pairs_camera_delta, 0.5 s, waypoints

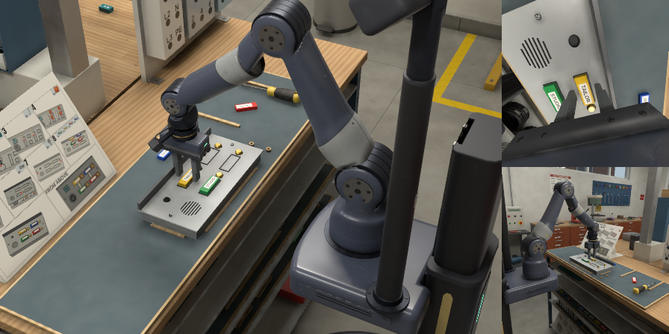R -152 15 1898, 2 76 64, -89 -28 37, 37. Base. Camera 1293, -2 -77 -64

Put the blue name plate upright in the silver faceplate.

position x=-10 y=-36 z=+0 rotation rx=+0.0 ry=+0.4 rz=+0.3 | base forward=+0 left=+0 turn_left=+0.0
